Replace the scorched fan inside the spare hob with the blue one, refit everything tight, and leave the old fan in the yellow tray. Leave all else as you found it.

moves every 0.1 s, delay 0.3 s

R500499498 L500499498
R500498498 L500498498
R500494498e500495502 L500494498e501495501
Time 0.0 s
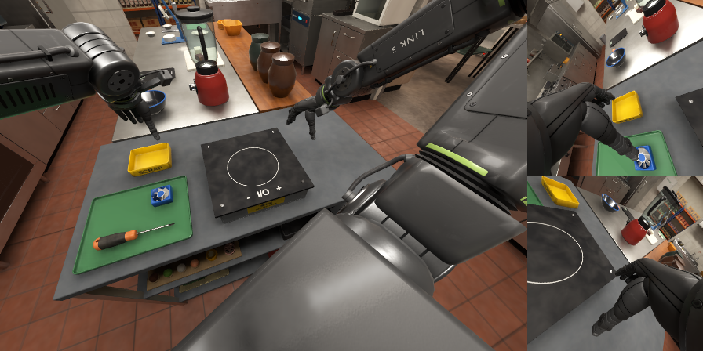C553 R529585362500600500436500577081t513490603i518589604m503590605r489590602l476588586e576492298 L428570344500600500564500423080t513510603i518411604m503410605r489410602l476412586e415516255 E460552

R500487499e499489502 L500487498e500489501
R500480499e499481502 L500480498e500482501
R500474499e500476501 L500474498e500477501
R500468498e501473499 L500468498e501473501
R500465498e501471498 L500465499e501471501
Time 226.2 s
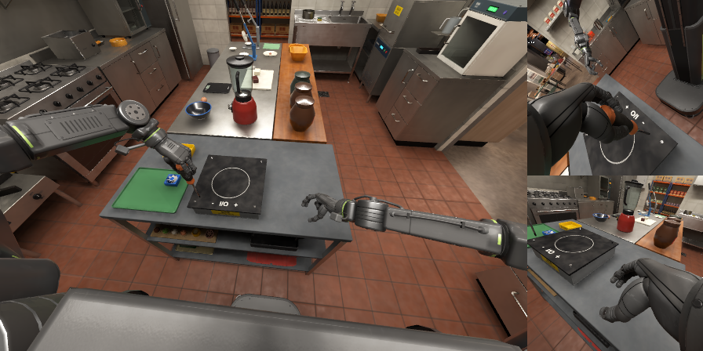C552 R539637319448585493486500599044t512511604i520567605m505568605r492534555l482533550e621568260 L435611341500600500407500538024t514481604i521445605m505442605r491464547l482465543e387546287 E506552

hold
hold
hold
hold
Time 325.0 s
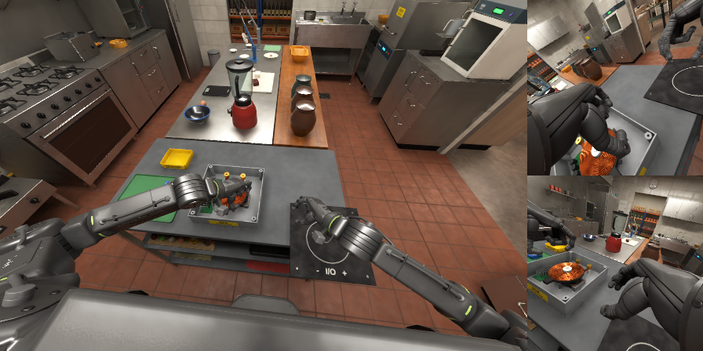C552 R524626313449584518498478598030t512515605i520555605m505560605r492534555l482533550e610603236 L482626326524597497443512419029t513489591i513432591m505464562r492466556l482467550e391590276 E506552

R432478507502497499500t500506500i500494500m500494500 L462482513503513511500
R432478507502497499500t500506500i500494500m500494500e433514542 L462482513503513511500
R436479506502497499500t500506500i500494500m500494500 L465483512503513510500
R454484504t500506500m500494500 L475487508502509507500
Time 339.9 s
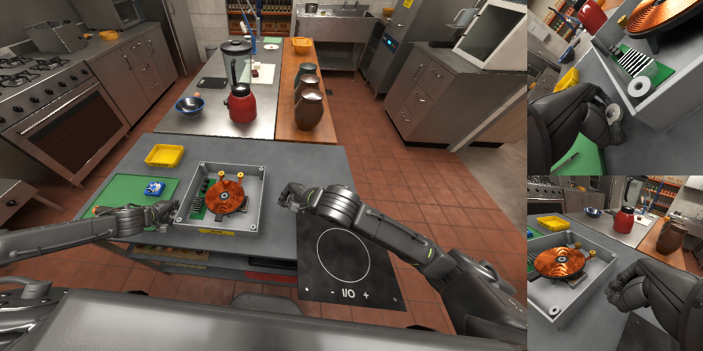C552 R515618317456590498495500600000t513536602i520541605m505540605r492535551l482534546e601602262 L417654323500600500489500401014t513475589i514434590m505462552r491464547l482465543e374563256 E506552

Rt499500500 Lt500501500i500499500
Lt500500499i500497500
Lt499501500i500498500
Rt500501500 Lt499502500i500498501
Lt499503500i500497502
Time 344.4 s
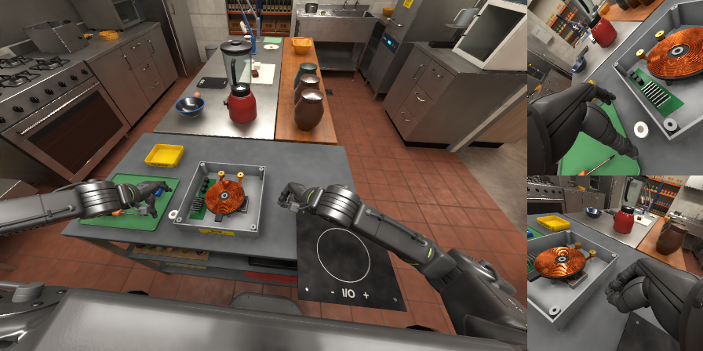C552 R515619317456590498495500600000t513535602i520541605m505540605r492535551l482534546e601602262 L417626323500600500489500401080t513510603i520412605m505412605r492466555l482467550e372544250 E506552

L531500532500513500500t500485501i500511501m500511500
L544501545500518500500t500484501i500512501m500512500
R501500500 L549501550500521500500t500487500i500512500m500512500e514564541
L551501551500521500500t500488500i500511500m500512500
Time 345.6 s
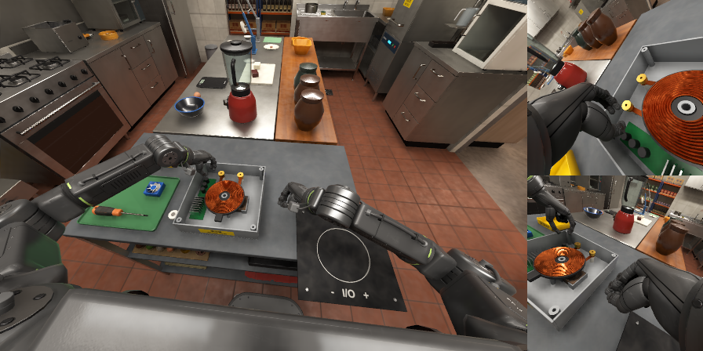C552 R515618316456590498495500600000t513535602i520541605m505540604r492535551l482534546e601602262 L450627358500600499443499418024t513475603i519438605m505438605r492466555l482467550e388579280 E506552

hold
R500499498
hold
hold
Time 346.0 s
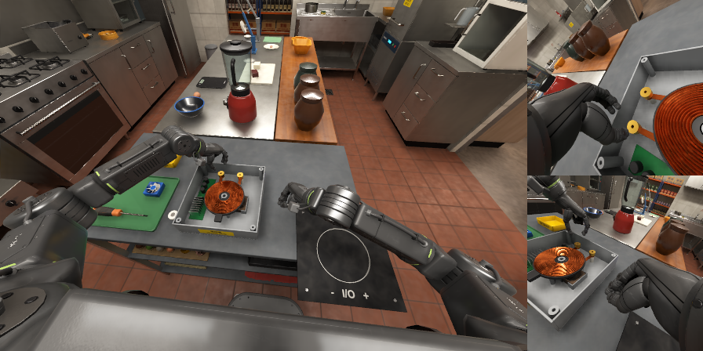C552 R515618316456590498495500600000t513535602i520541605m505540604r492535551l482534546e601602262 L457627365500600499435500424035t512484604i520437605m505437605r492466555l482467550e396582288 E506551

hold
L500500499
L499500499
hold
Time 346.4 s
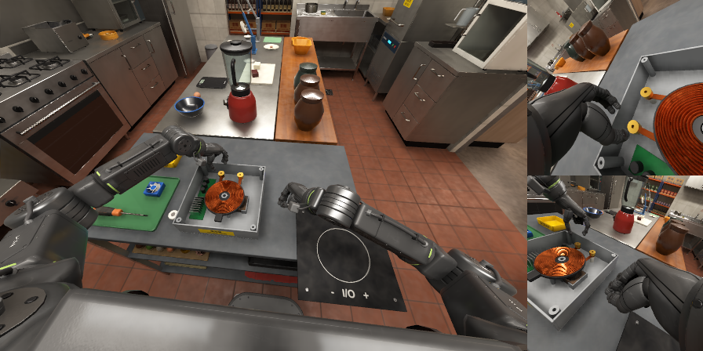C552 R515618316456590498495500600000t513535602i520541605m505540604r492535551l482534546e601602262 L458627365500600500435500424036t512485604i520437605m505436605r492466555l482467550e396582289 E506552

hold
hold
L500503499500517500500
L500507499500534500500
L500509499500548500500
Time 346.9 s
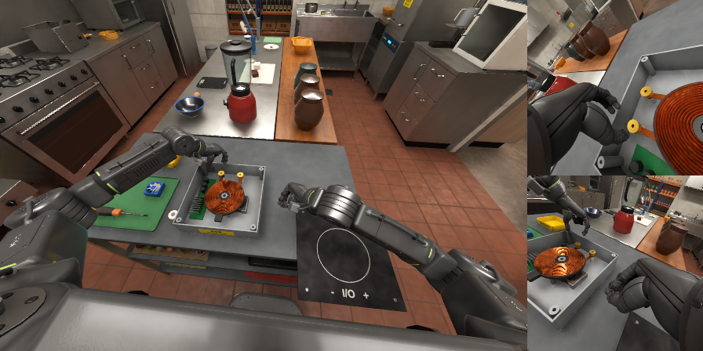C552 R515618316456590498495500600000t513535602i520541605m505540604r492535551l482534546e601602262 L457628365500600500435500424036t512485604i520437605m505436605r492466555l482467550e396582289 E506552

L500510499501553500500
L501510499501555499500
L502510499501555499500e535494531
L502510499501549499500e535487532
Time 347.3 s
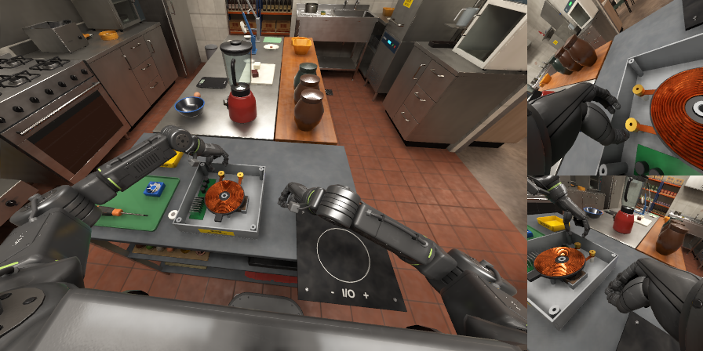C552 R515618316456590498495500600000t513535602i520541605m505540604r492535551l482534546e601602262 L457630365499600499417499445036t512485604i520437605m505436605r492466555l482467550e398583291 E506552

L502511499501540499500e532484529
L501512499501526499500e524489520
L500514499e516495512
L499515499e511499507
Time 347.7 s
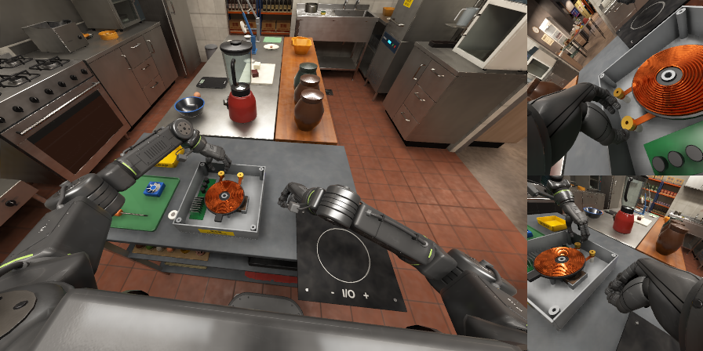C552 R515619316456590498495500600000t513535602i520541605m505540604r492535551l482534546e601602262 L457634365500600500400500501036t512485604i520437605m505436605r492466555l482467550e408582299 E506552

L499516499e509502505
L499512499
L500506498500500501500
hold
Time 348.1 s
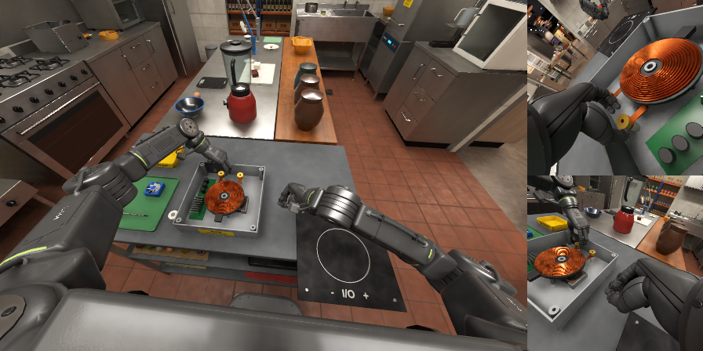C552 R515619316456590498495500600000t513535602i520541605m505540604r492535551l482534546e601602262 L457638365501600500403501523036t512485604i520437605m505436605r492466555l482467550e414579304 E506552

hold
hold
hold
hold
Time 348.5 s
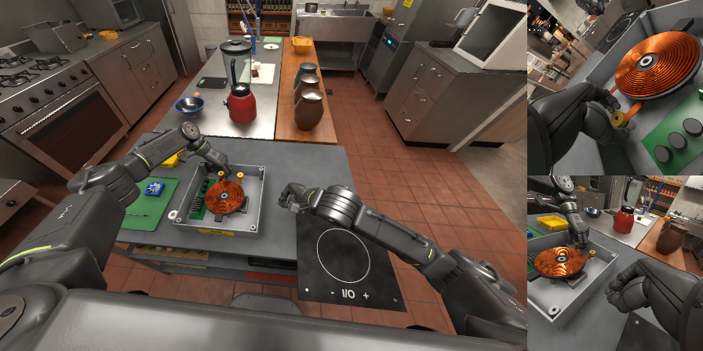C552 R515619316456590498495500600000t513535602i520541605m505540604r492535551l482534546e601602262 L457641365500600500403500523036t512485604i520437605m505436605r492466555l482467550e415580304 E506552

hold
L501499499
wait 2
Lt500494500i500505500m500506500
Lt500489500i500511500m500511500
Lt500495500i500502500m500502499
Lt501487497i499506499m500506498r500500498l501500498
Lt502478493i498509497m499509496
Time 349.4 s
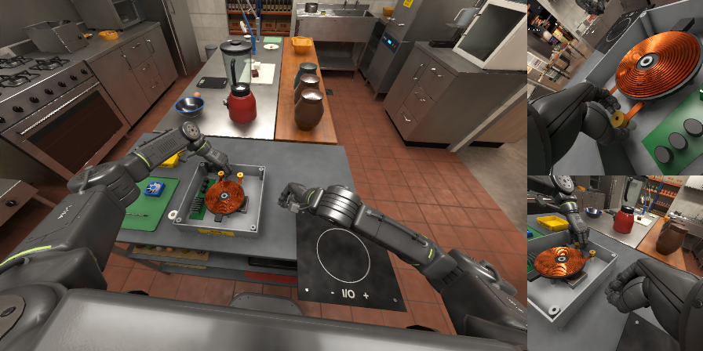C552 R515619316456590498495500600000t513535602i520541605m505540604r492535551l482534546e601602262 L457641365500600500403500523031t512483604i520439605m505439606r492466555l482467550e415580304 E506552

Lt503472489i498514496m499513495r500500497
Ll501500498
Lt504473489i499513496m500511496r500500498
Lr500500498l501500498
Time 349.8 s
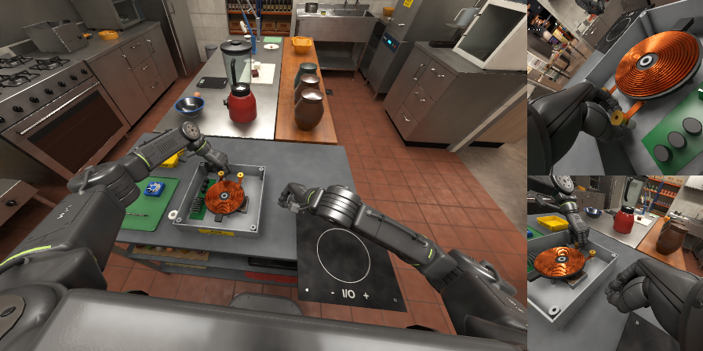C552 R515619316456590498495500600000t513535602i520541605m505540604r492535551l482534546e601602262 L457642365500600500403500523018t512476604i519445605m505446604r492466554l482467549e415580304 E506552

Lr500500498l500500498
Lr500500498
hold
Lr500500498l500500498
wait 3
L501498498500499500500r500499499l500499499
L501498498500492500500
